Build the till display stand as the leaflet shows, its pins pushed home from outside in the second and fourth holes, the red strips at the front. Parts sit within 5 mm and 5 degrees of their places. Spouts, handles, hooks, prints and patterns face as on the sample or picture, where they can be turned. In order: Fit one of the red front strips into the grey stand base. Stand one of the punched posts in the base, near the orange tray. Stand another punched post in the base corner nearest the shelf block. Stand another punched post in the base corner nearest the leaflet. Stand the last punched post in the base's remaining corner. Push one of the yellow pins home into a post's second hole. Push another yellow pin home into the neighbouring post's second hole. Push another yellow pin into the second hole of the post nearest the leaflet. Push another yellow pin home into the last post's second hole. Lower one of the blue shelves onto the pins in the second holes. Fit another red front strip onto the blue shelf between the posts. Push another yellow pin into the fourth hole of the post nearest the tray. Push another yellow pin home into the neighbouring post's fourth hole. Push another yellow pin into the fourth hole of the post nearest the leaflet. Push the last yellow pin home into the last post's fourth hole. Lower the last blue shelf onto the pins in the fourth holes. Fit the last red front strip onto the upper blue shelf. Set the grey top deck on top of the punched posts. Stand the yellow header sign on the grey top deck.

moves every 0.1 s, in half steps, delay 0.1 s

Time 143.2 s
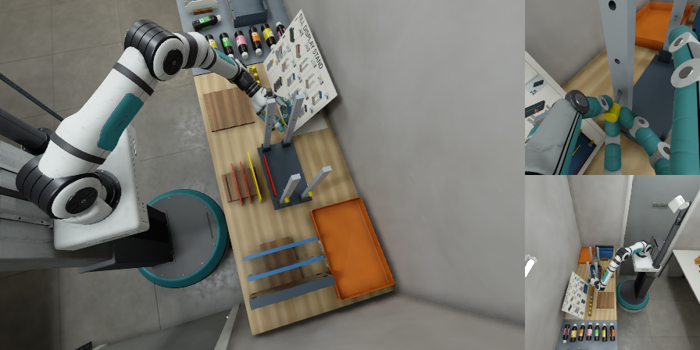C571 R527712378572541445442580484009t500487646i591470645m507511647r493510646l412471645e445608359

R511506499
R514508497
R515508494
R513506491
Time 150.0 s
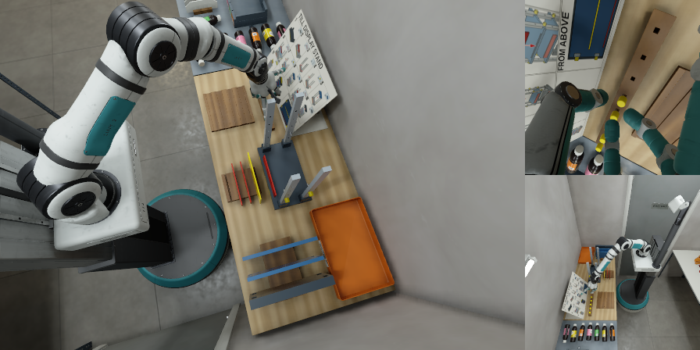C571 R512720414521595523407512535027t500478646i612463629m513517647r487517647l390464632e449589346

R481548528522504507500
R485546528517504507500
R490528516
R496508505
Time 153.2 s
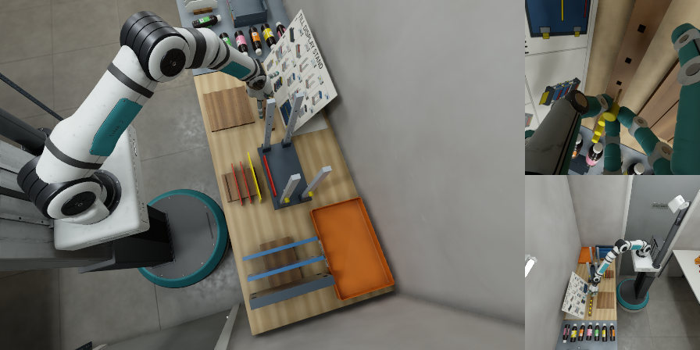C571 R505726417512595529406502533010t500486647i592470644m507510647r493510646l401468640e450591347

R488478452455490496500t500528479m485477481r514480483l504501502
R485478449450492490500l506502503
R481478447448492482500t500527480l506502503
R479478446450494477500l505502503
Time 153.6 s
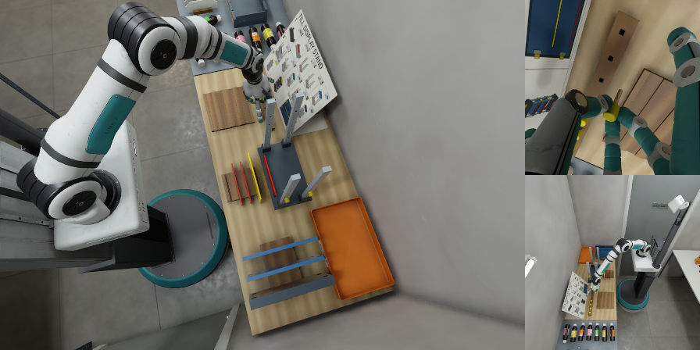C571 R503723407514599502404513525009t500487646i589471645m507510647r493510646l404469642e447590349

R478480444451496471500l505502502
R479480443451498467500
R483482441454498463500
R491484439457496461500
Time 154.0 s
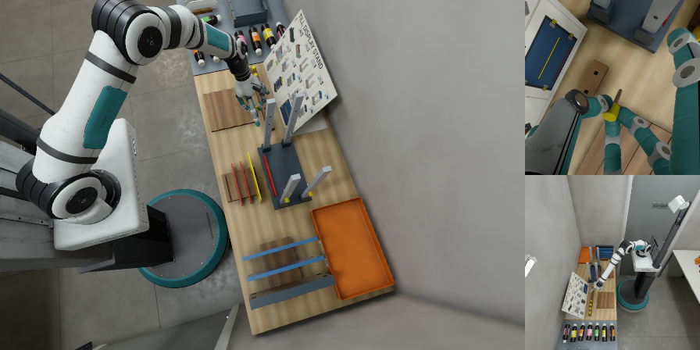C571 R500718395534589468409539512009t500487646i589471645m507510647r493510646l411471645e439590354

R499484437459494460500
R509484439460494462500
R514486445465492467500
R519488459472492472500
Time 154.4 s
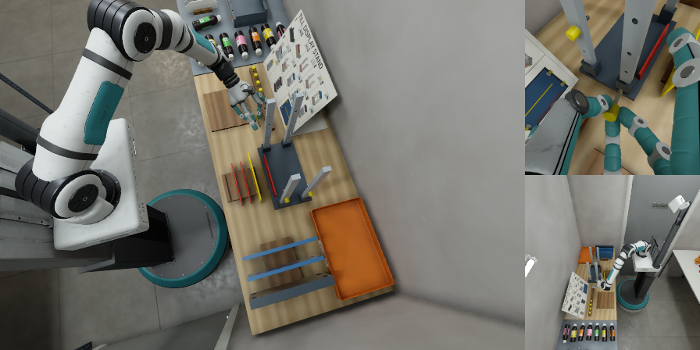C571 R501714381557562447424564493009t500487646i589471645m507510647r493510646l411471645e435594359

R517492471481494481500
R508496485
hold
hold
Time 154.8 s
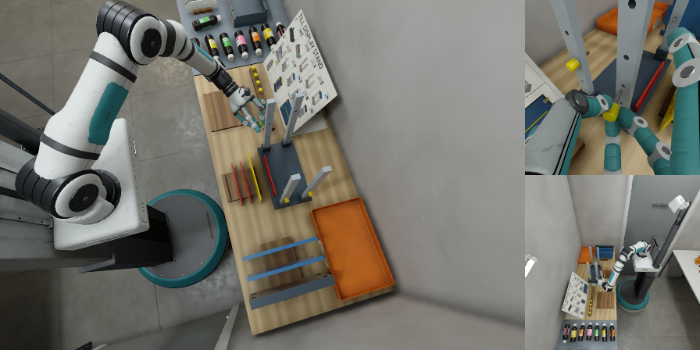C571 R505712375568545442434573480009t500487646i589471645m507510647r493510646l411471645e435599361

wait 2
R500498496
R502498495499500498500
R502498490499502498500
R501498488
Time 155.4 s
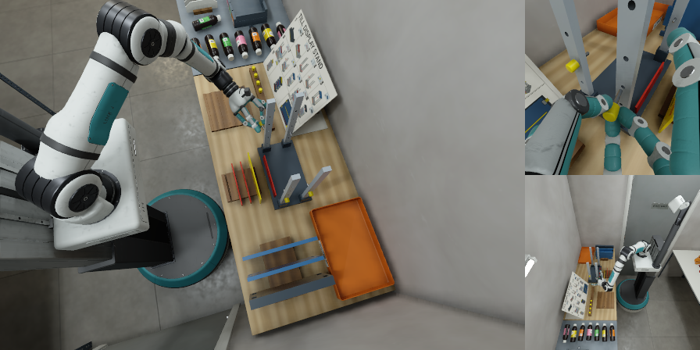C571 R505712375568545442434573479009t500487646i589471645m507510647r493510646l411471645e435599361

R502498487
R504500487
R504502491
R507502496m486476481
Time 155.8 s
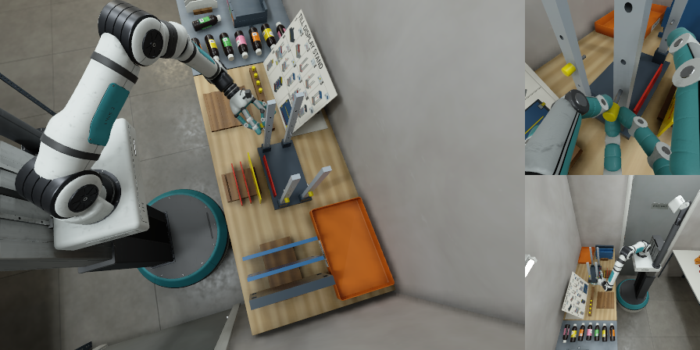C571 R506712372567544441434573480009t500487646i589471645m507510647r493510646l411471645e436599361

R510504497
R512508496
R511510494
R511510492
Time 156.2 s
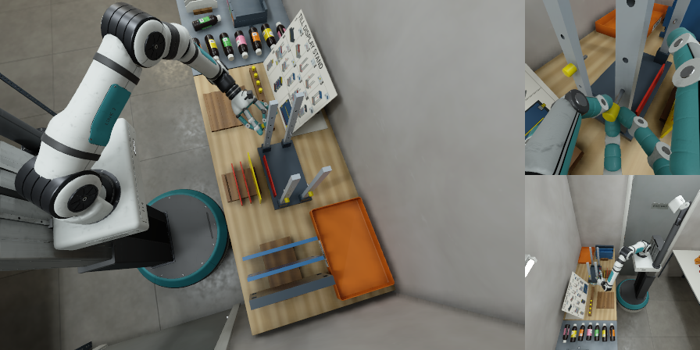C571 R507713373567544441434573480009t500487646i589471645m507510647r493510646l411471645e437600361

R512506489
R509504486
hold
R506502490
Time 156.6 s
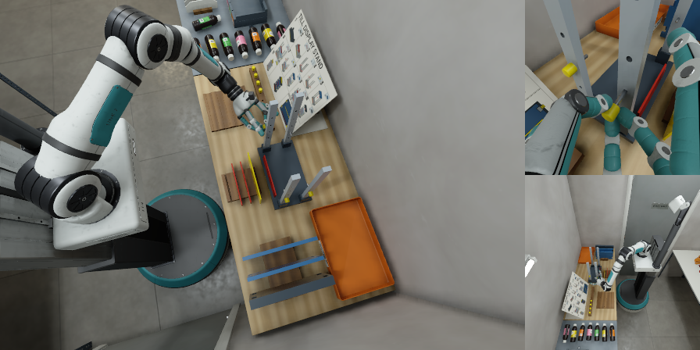C571 R508714373567544440435573480009t500486646i589471645m506510647r493510646l411471645e438601361

Rm488476482r516481483
hold
hold
R505502488
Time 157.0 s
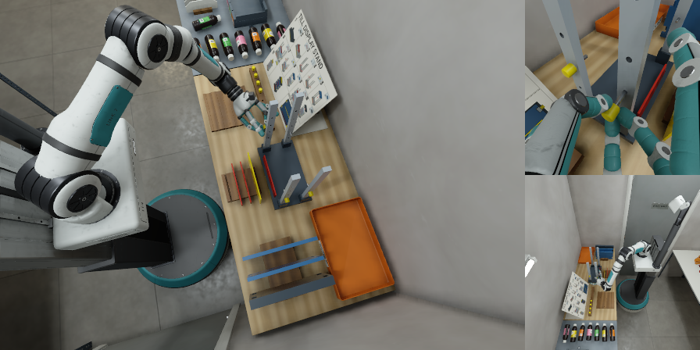C571 R509714372567544441435573480009t500486646i589471645m506510647r493510646l411471645e438601361

R505502484501500502500
R508500476502500504500
R508500471502498504500
R507500469502498504500
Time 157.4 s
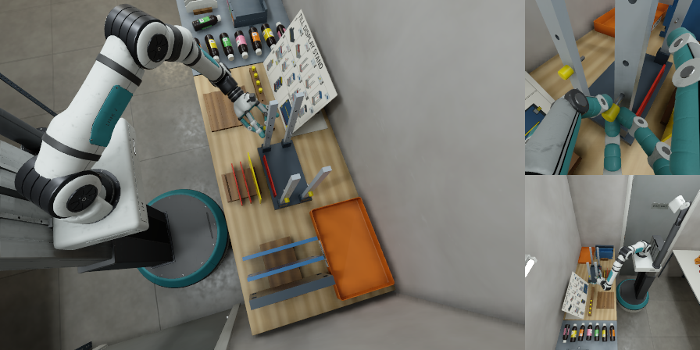C571 R509714370567545441434572481009t500486646i589471645m506510647r493510646l411471645e439600360

R506500472t500521487m490482488r512485488
R504500482t500508496m497493496r504495496
R503500492t500499500m501500500r500501500
R500500500503500501500m501500500
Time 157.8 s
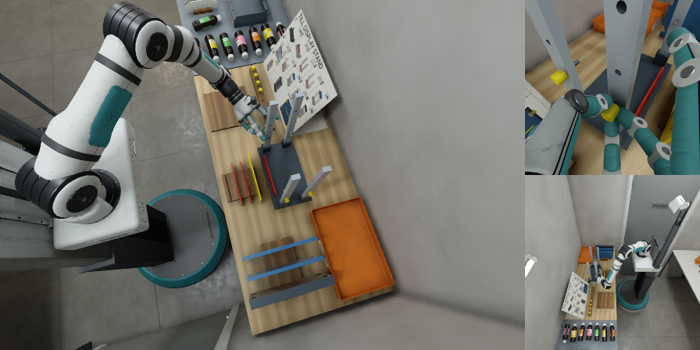C571 R509714368567546441433571480011t500485647i589471645m506510647r492510647l411471645e440598358

R499500507t500500499m501501500r500501499
R498498522504500503500t500500499m501501500
R496496531504498503500t500498499i503499499m502503500r498503500l497499499
R496494531t500497499m502503499r497503500
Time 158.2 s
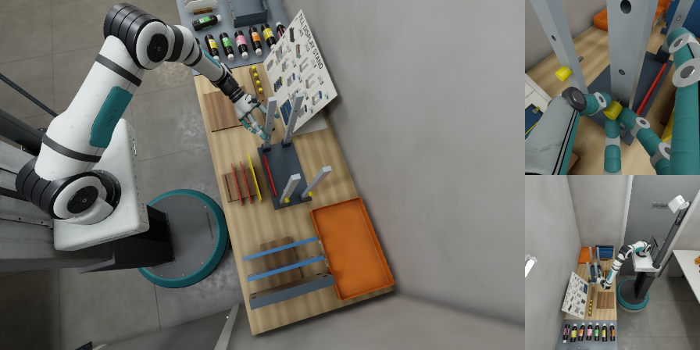C571 R509714371566548442432571482015t500483647i589471645m508513647r492512646l411471645e439598359

R494494523503500501500t500498500m502501499r498503500
R497496511t500500501m501500499r499501500
Ri509497495l491497495
Ri514495490l486495491
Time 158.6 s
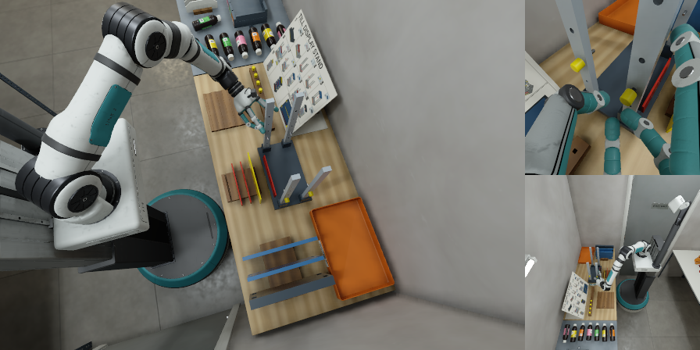C571 R509714376566549443431571482021t500481647i593470644m510515646r489514646l408470644e438599360

Rt500502499i518494486m500499500l481494486
Rt500506499m498496500r502497500
hold
Rt500505500m497496500r503497500
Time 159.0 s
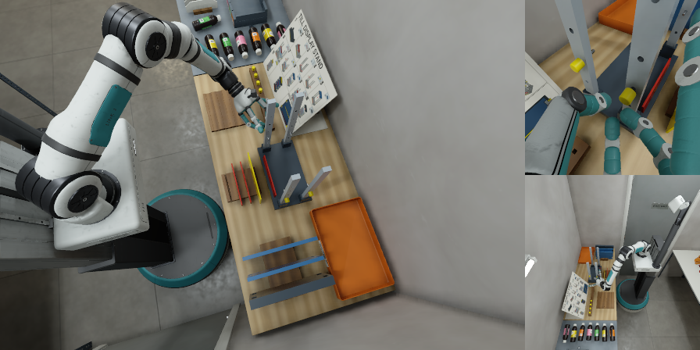C571 R509714376566549443432571482016t500485646i608465634m510513647r490513646l390464631e438599360

Rt500504500m497496500r503497500
Rt500504500m497496500r503497500
Rt500504500m497496500r503496500
Rt500504500m497495500r503496500
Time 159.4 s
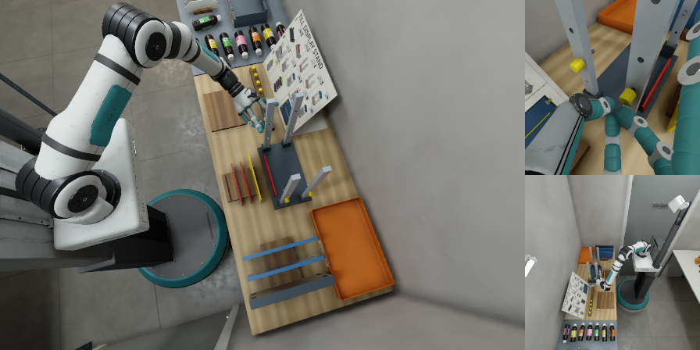C571 R509714376566549443432571482006t500491646i609464632m507509647r493510647l388464629e438599360

Rt500504500m495494502r503496500
Rt500504500r505494502
Rt500503499m494494498r505494500
Rt500512492i501500499m488486491r509489490l501500502
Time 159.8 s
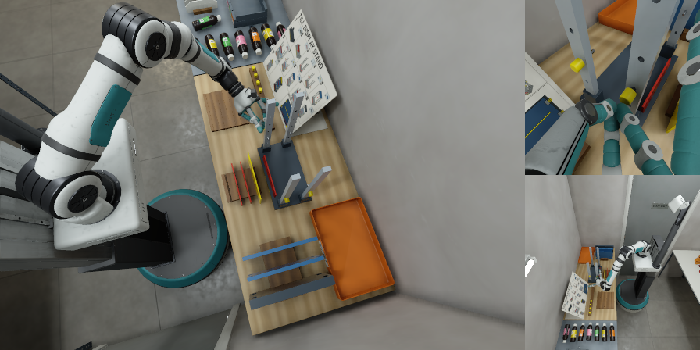C571 R509714376566549443432571482000t500494647i609464632m506505651r493506651l388464629e438599360

R500498496t500514491i497501503m488486491r510489488l505501504
R501498488t500510495i491503507m491492495r508494493l506502505
R503498480t500504498m495497497r505498497l506502505
R504498478t500503498i497501502l506502505
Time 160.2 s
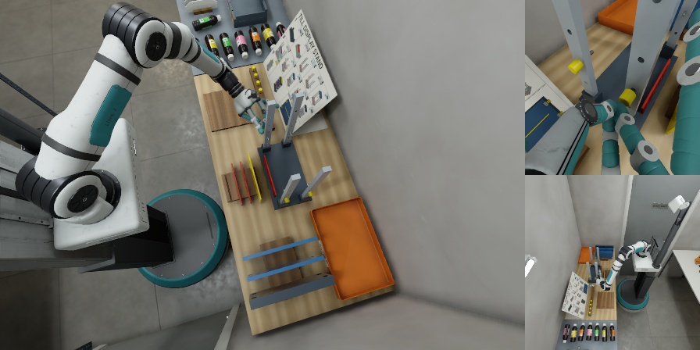C571 R509714375566549443432571482000t500495647i604466637m504504650r493505648l392465633e438599360

R505498470i499500500m496497498l505502504
R508498467m497497498r506497497l505502504
R508498467t500503497i499500500m497498498
Rm499497499r507498497
